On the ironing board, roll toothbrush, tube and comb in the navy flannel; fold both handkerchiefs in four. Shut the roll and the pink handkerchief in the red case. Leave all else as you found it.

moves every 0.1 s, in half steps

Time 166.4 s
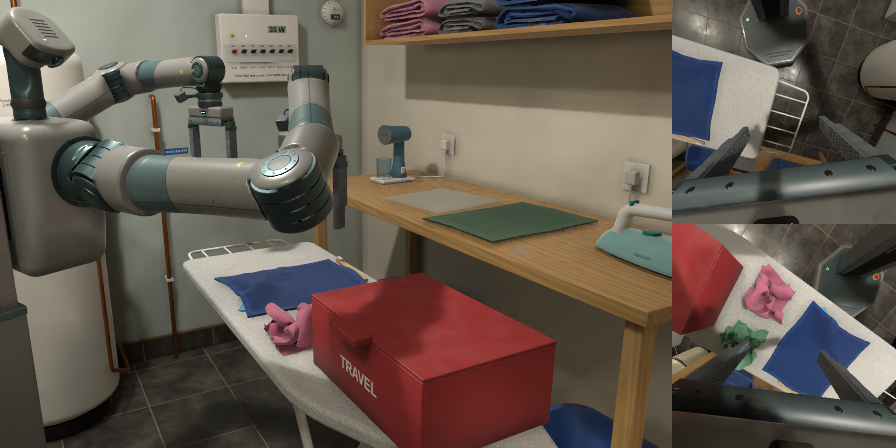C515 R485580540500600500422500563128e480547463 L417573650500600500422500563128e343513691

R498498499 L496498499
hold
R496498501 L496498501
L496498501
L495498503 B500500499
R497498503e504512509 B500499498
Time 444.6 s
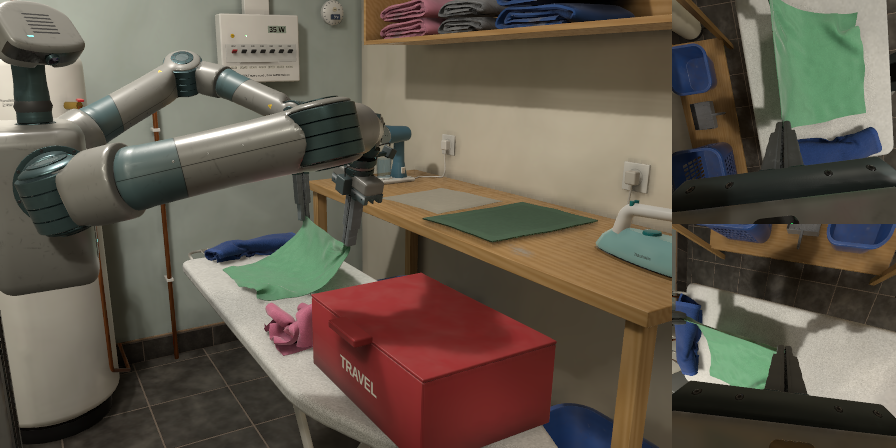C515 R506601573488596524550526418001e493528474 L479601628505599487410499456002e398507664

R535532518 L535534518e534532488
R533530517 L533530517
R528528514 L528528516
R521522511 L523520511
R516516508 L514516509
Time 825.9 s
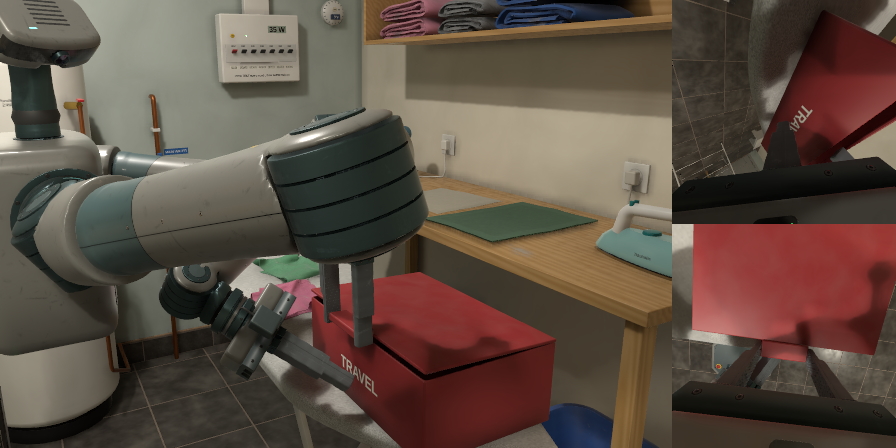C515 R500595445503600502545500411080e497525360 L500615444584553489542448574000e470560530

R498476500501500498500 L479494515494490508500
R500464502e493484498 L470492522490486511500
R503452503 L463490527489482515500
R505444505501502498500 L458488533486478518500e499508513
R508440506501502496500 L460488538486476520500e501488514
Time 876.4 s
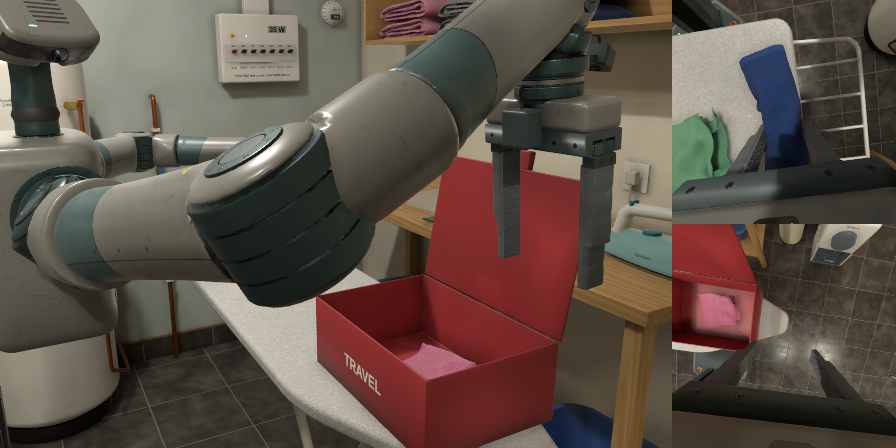C515 R550556396508600504545500411098e486527347 L444624641486599493456500590061e368555640

L498500499500500500497
L498498499
L498498499500500500497
hold
L500498498500500500497
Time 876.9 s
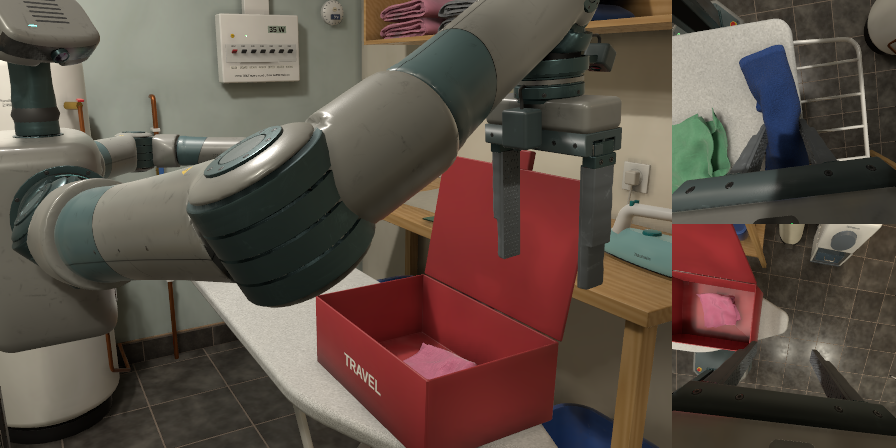C515 R550556396508600504545500411098e486527347 L444624641486599493456500590053e368555640

hold
L500498498500500500497
L498500500
hold
hold
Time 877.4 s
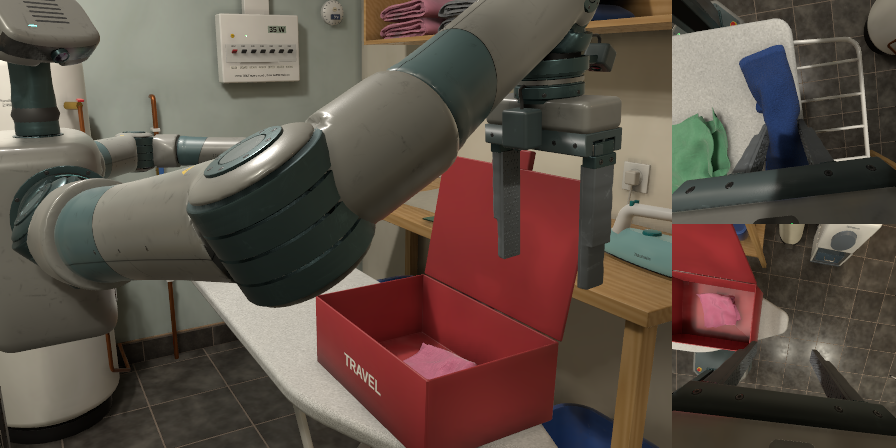C515 R550556396508600504545500411098e486527347 L444624641486599493456500590050e368555640

L498498499500500498497
hold
L498498499500500500497
hold
L498500500500500500497
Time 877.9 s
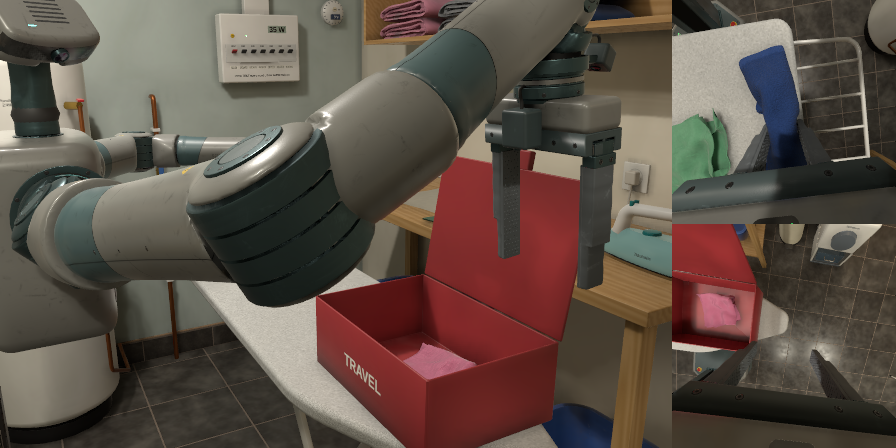C515 R550556396508600504545500411098e486527347 L444624641486599493456500590045e368555640

hold
L498500500500500500497
hold
L498498499500500500497
hold
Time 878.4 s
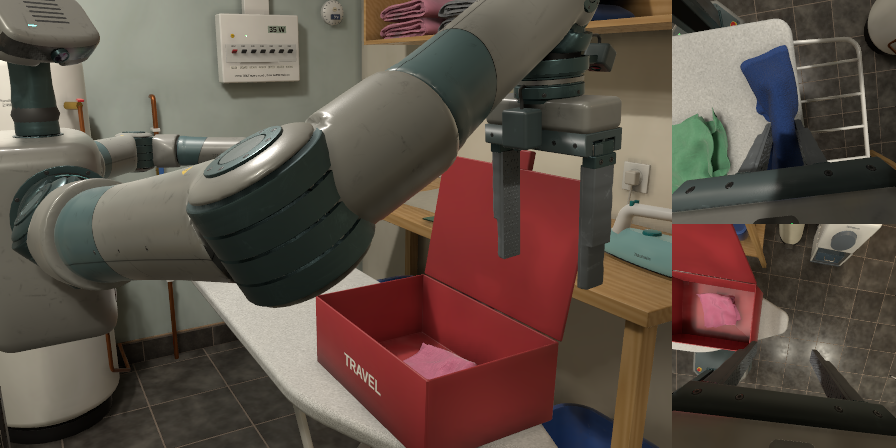C515 R550556396508600504545500411098e486527347 L444624641486599493456500590040e368555640

L498498499500500500497
hold
L498500500500500500497
hold
L498500500500500500497
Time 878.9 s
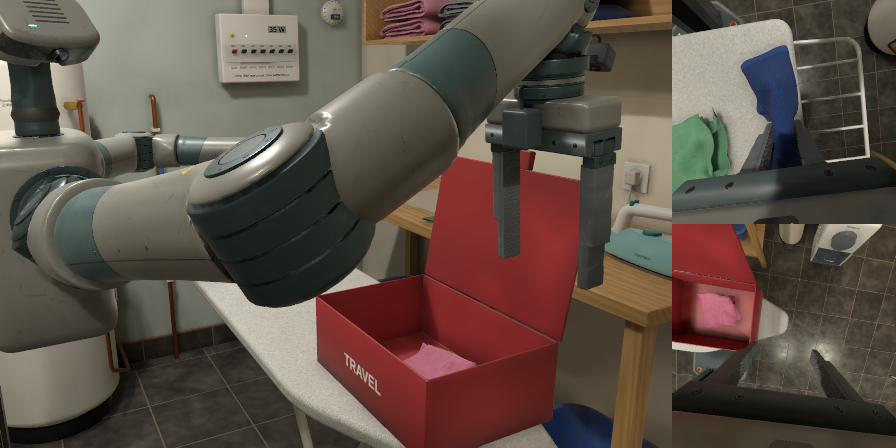C515 R550556396508600504545500411098e486527347 L444624641486599493456500590037e368555640

hold
L498500500500500500497
hold
L498500499500500498497
hold
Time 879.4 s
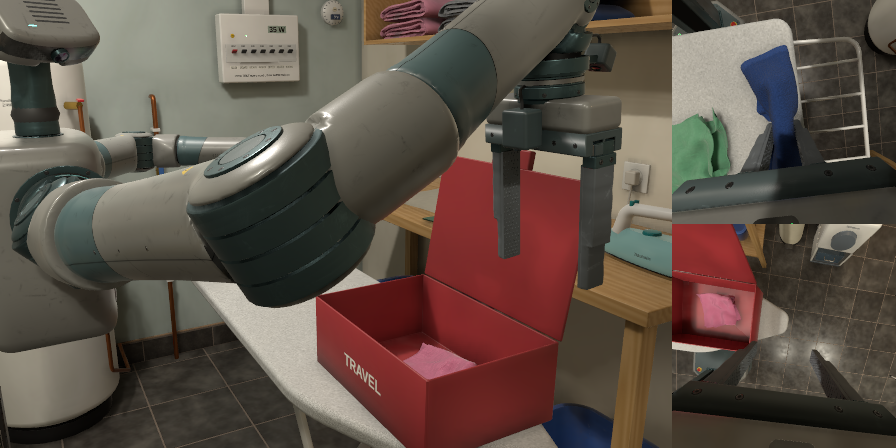C515 R550556396508600504545500411098e486527347 L444624641486599492456501590036e368555640

L498498499500500500497
hold
hold
L498500500502500500497
hold
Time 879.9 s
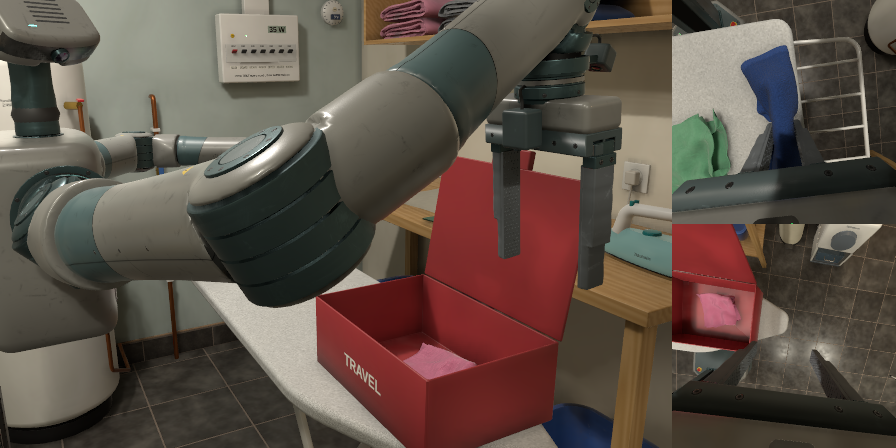C515 R550556396508600504545500411098e486527347 L444624641486599493456500590036e368555640

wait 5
L498500500
hold
hold
L498496500
L498492500
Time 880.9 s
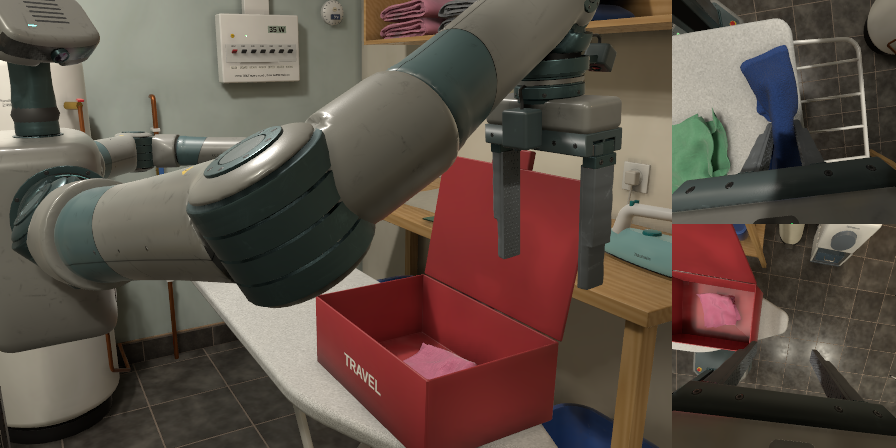C515 R550556396508600504545500411098e486527347 L444624641486599493456500590036e368555640

L498484500
L498476499500500500497
L500468498
L499462496500500500497
L501460498e506480501
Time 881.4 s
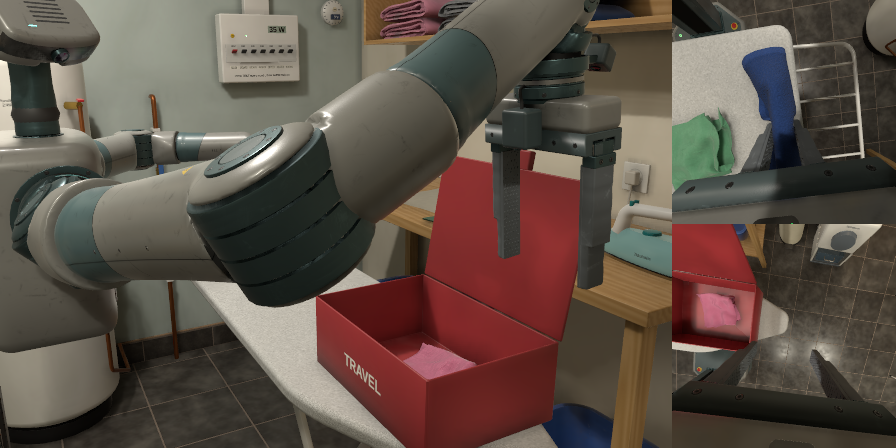C515 R550556396508600504545500411098e486527347 L444619640486599493456500590035e368554640

L501458496500500500497
L499458496
L499458496498498500500
L501458494
L502458493498496500500
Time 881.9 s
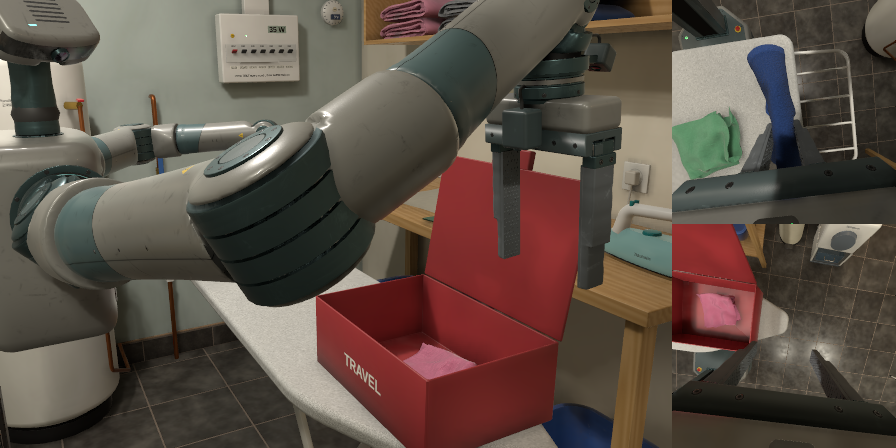C515 R550556396508600504545500411098e486527347 L444612640486599492455501589035e368550640

L502460491
L503460489500496498500
L503460489500496498500
L503460489500496498500
L503464489498496500500
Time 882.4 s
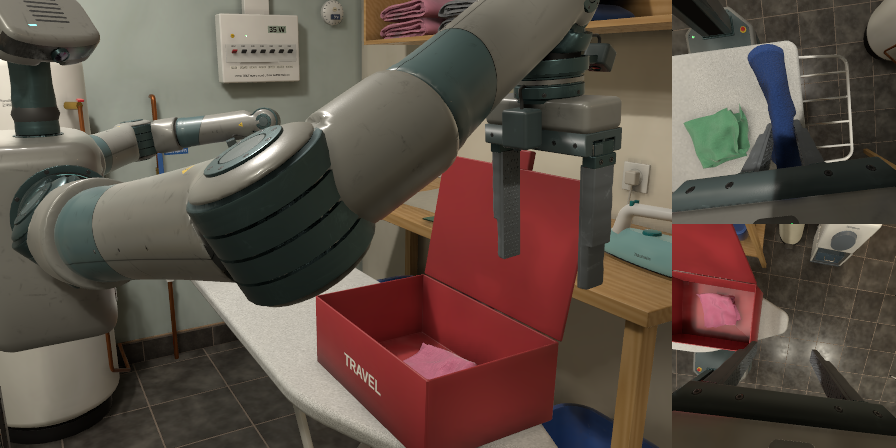C515 R550556396508600504545500411098e486527347 L445604638487599492453501588035e369548640

L502468489498496500500
L502474489
L502480491
hold
hold
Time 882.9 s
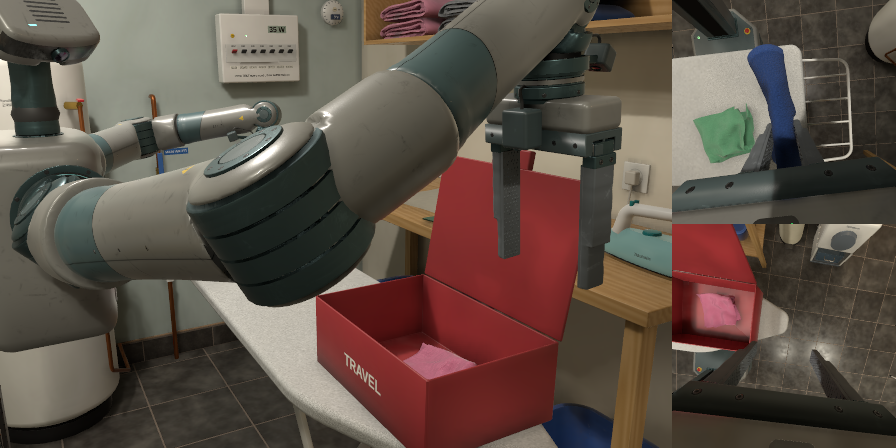C515 R550556396508600504545500411098e486527347 L446600636487599490451502587035e370547639

hold
hold
L498498500500498500497
L498498500500498500497
hold
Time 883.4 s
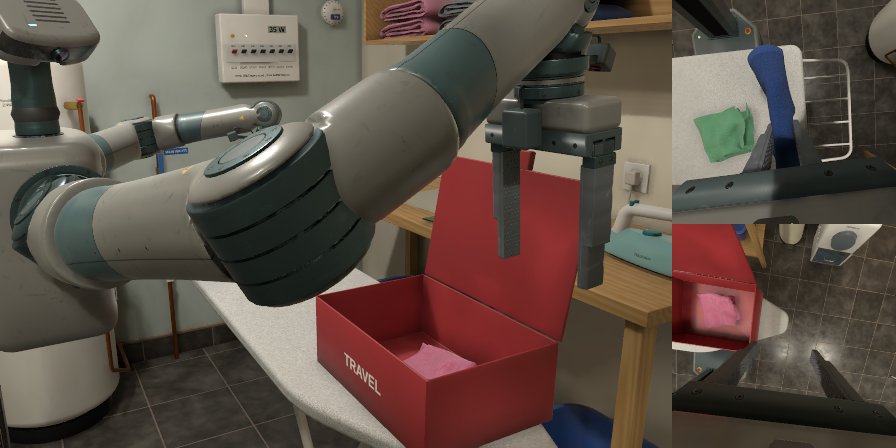C515 R550556396508600504545500411098e486527347 L446600636487599490451502587032e371547639

L498498499500500500497
hold
L498498499500500500497
hold
L498498500500500500497
hold
L498498500500500500497
L498496499
L499490496
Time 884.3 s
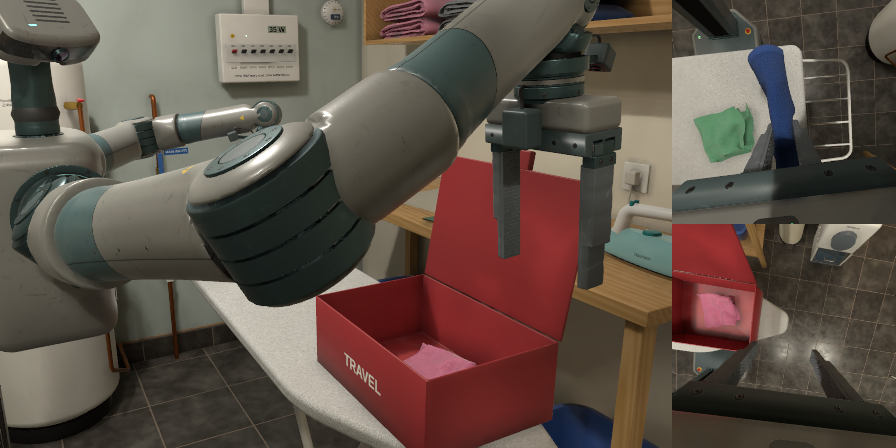C515 R550556396508600504545500411098e486527347 L446600636487599490451502587031e371547639

L502482491500496498500
L505470485500494498500
L509460477500490498500
L511448469500488498500
L515442461498486499500e522476497
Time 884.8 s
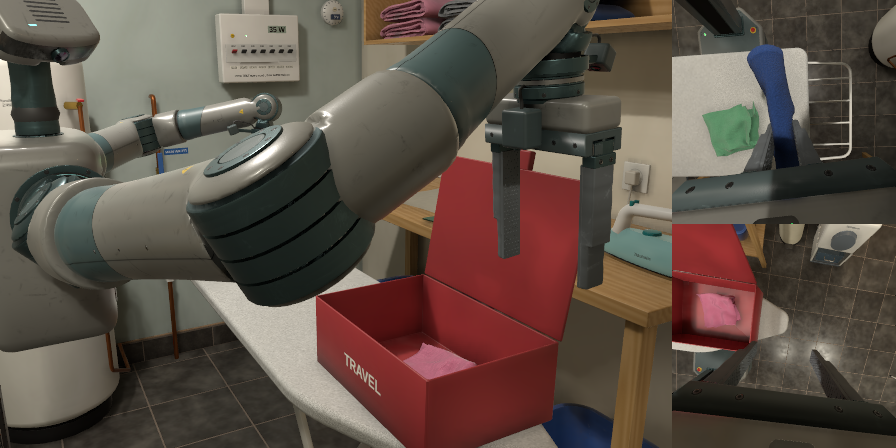C515 R550556396508600504545500411098e486527347 L448595633488599489447503585031e372545639

L516438457498484499500e519464495
L518440455498482499500e517454494
L519442452498482499497
L520446448498480499500
L524452445497478497500
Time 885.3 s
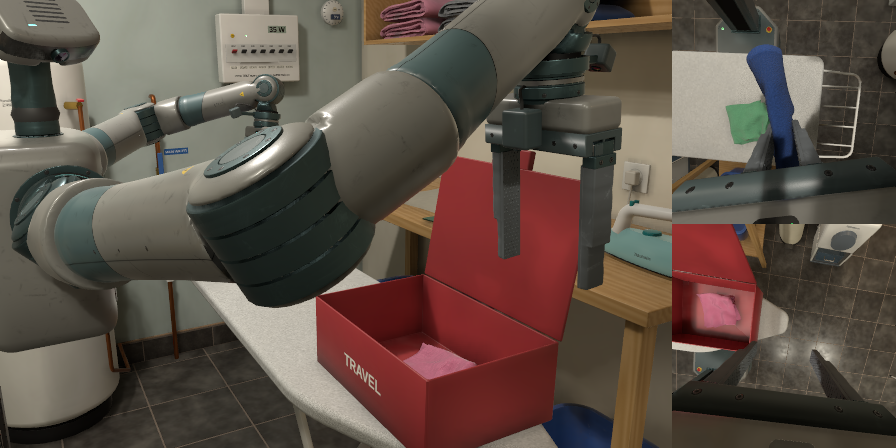C515 R550556396508600504545500411098e486527347 L452583624491599487437504578031e375538638

L523458443497472497500
L525460442497470497500
L525462441497468497497
L526464438497468497500
L526466436497466495497
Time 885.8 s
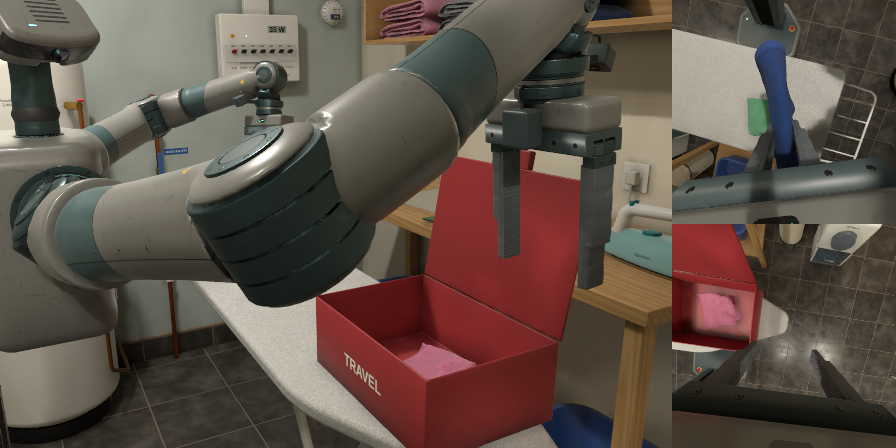C515 R550556396508600504545500411098e486527347 L457576613496599484423507564030e379534637

L527468434497466495500
L527470434497466495497e525478492
L527470432497468497500e526472490
L529472431497468497497
L529476431497468497500
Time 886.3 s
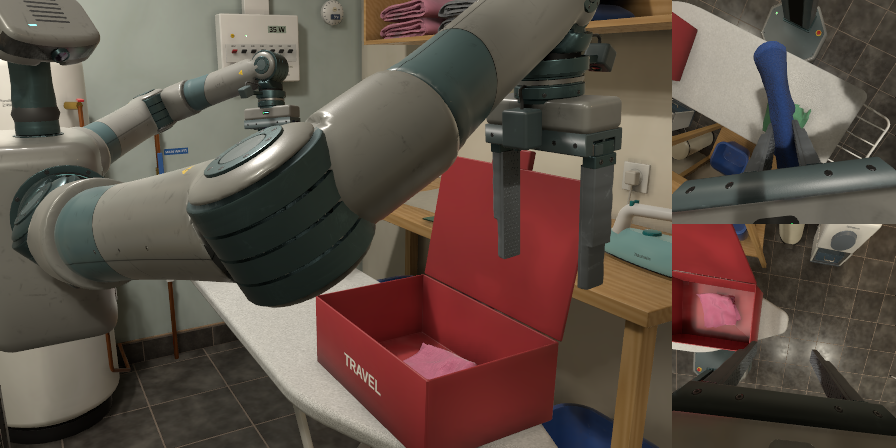C515 R550556396508600504545500411098e486527347 L463570600502598483411510545030e384529636

L529478431497468497500
L529480431497468497500
L529482431497468497497
L529486433497468495500
L531488431499468494500
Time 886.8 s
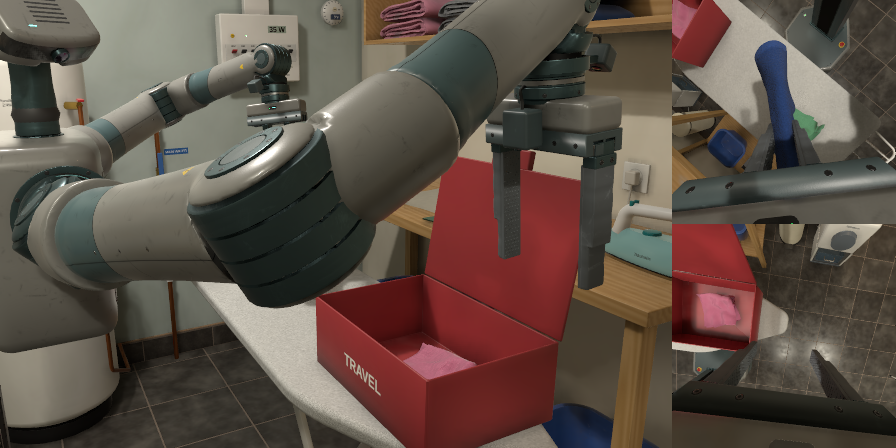C515 R550556396508600504545500411098e486527347 L468567587507598482404512526030e390526633

L531490433499468494500
L531492431499468496500e540472480
L531494433499468496497e542476480
L531496433499470496500e550484478
L531494433499470496500
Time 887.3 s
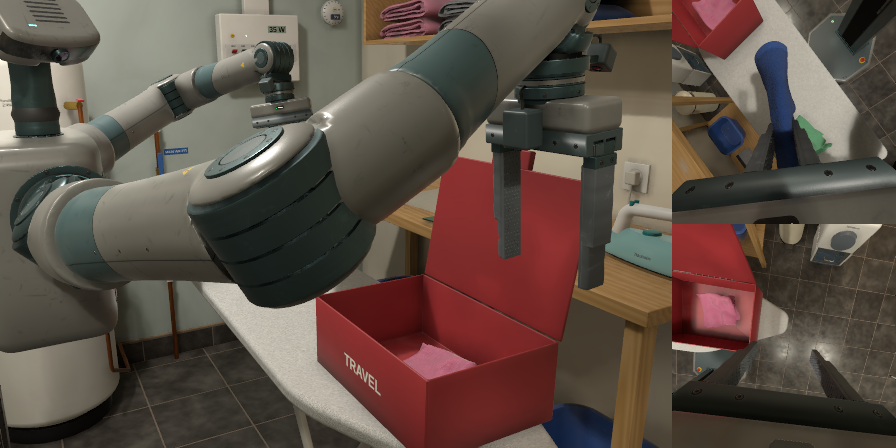C515 R550556396508600504545500411098e486527347 L476565572514598485401515502030e398521629

L531494433499470496500
L529496433501470496500
L529496433501470496500
L529496433501472494500
L531496433499472494500
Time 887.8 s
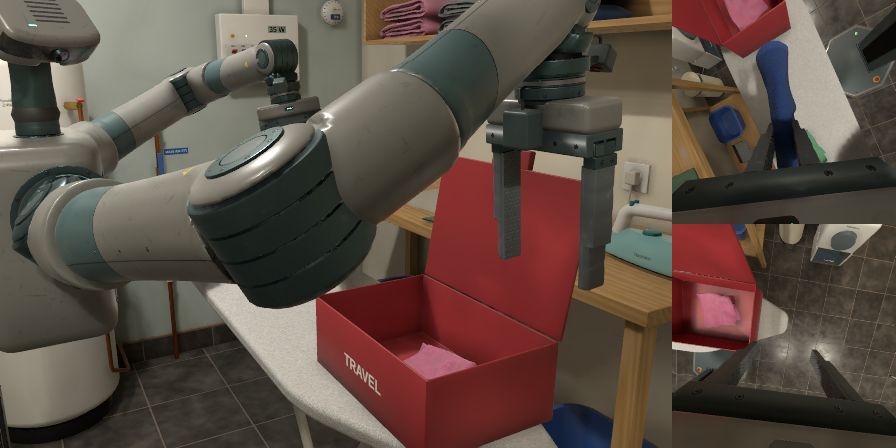C515 R551556396508600504545500411098e486527347 L482565559520597489403517482030e408517624

L531496433499472496497
L529496433499472496500
L527496440501474496500
L524496447501476496500e542472461
L517498459499482496500
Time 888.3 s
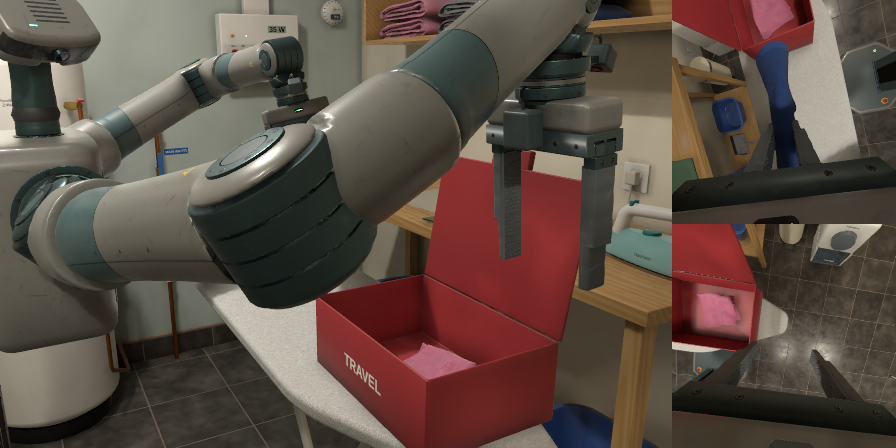C515 R551556396508600504545500411098e486527347 L489565546524597493409520465029e418512616

L513498470499486496500
hold
hold
hold
L496498499500500500500
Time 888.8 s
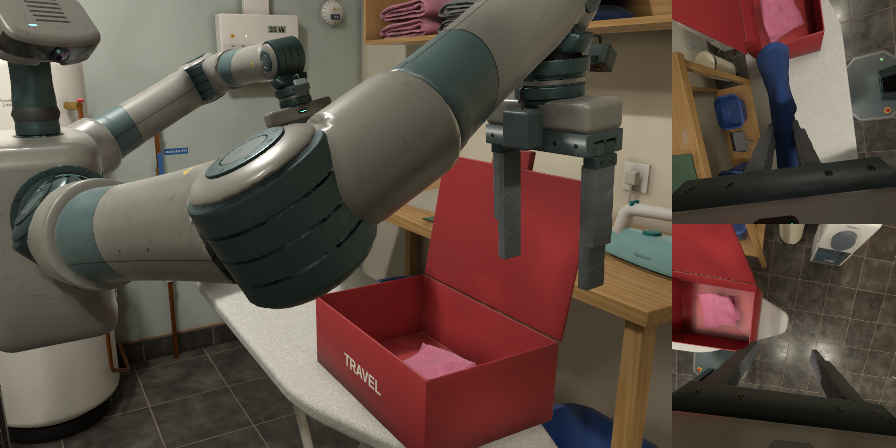C515 R551556396508600504545500411098e486527347 L491565543525597494411521459029e421510613

hold
hold
hold
hold
L497496503
L497496503500500500497
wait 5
L501498494
L503498487
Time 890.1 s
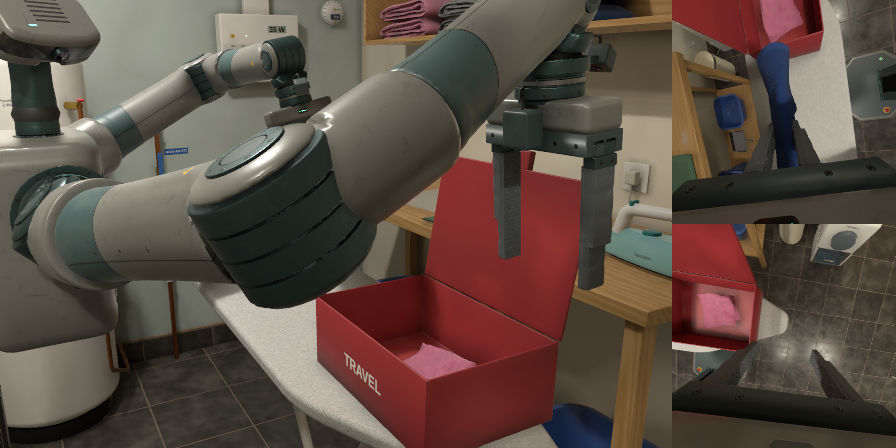C515 R550556396508600504545500411098e486527347 L490564542525597494411521459029e421510613

L510498475
L514498466500498500500
L522498456
L525496449
L527498442500498498500
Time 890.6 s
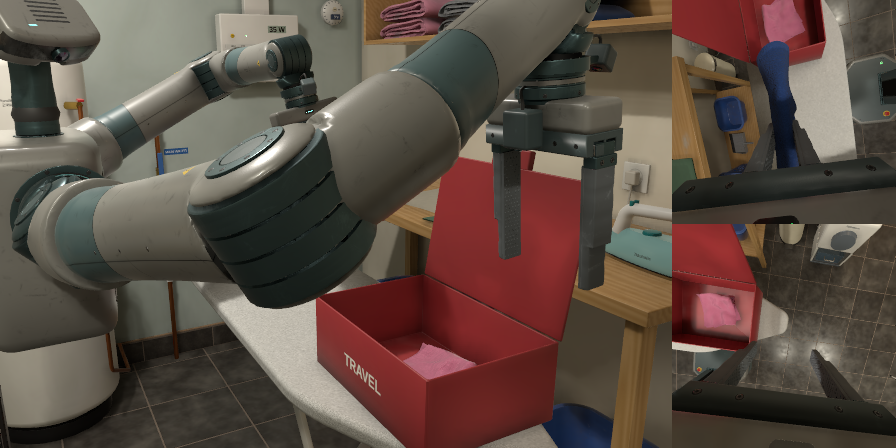C515 R551556396508600504545500411098e486527347 L494564536525597495411520459029e427508607

L527498440
L529498440
L529498440e545488446
L529496440501498498500
L529498440
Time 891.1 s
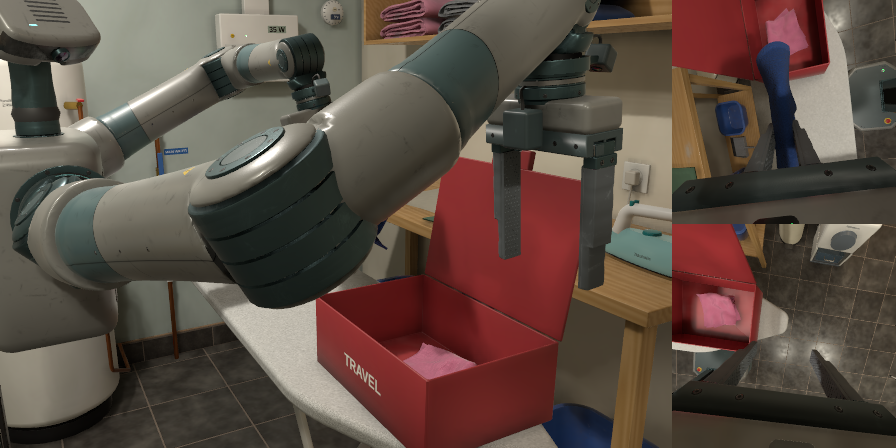C515 R551556396508600504545500411098e486527347 L500565523525597495412521458029e436506597

L529498442
L529498442
L529498442500498498500
L529498440
L527498440
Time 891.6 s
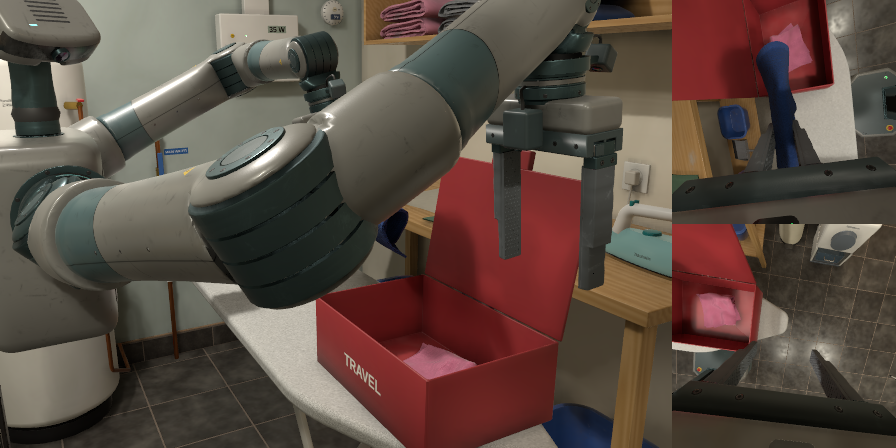C515 R551556396508600504545500411098e486527347 L507565511526596496412522457029e444505586

L529498440
L527498440
L529498440500498498500
L529498440
L529498440
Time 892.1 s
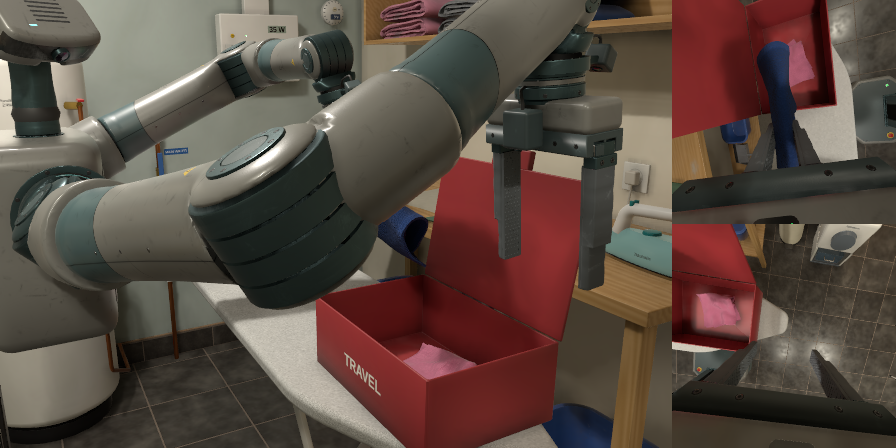C515 R551556396508600504545500411098e486527347 L512565501526596496413522457029e450505574

L527498440
L527498440
L527500440
L529500440501500498500
L529500440
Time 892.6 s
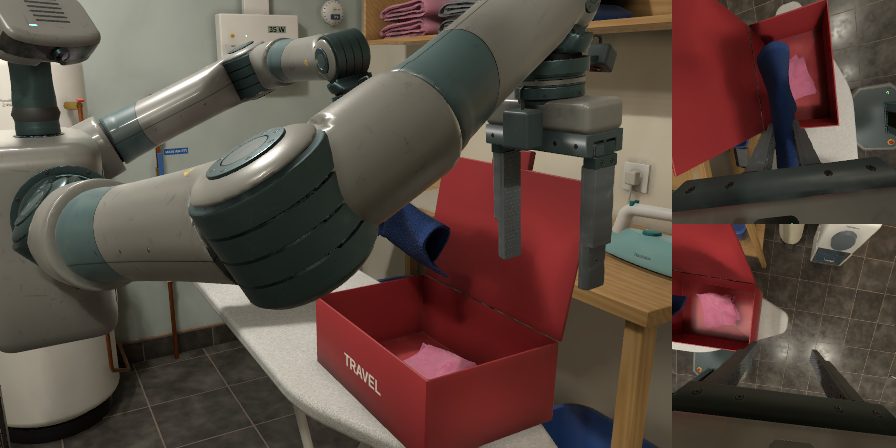C515 R551556396508600504545500411098e486527347 L519565487526596496413522456029e455505562

L529500440
L527498440499500496500
L527500442
L527500442
L529502440
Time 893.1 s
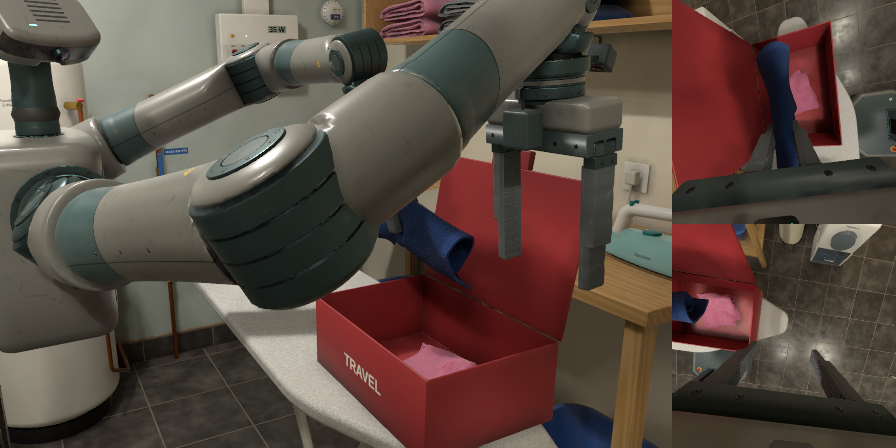C515 R551556396508600504545500411098e486527347 L524565476527596497413523456029e459506549

L529504440
L527506440
L524516447501500498500
L522526456
L517540467
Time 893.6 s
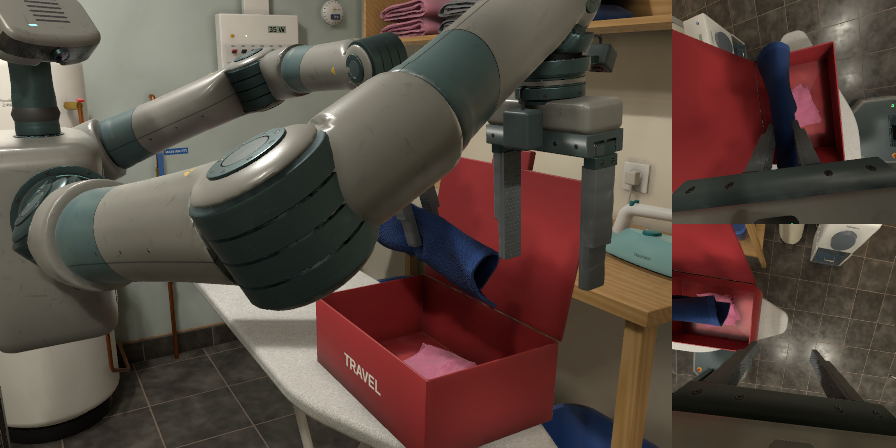C515 R551556396508600504545500411098e486527347 L531568464528596497413524457029e462510535

L511552479
L507560488
L505564495
L501564498
L500566500
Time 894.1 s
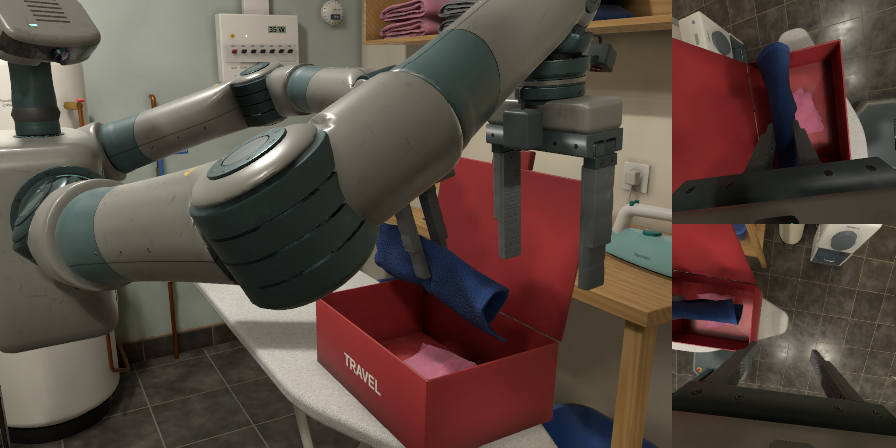C515 R551556396508600504545500411098e486527347 L533580461528596497413524457029e464516533

L500566502
L499564502
L499560502
L499552502
L496542501
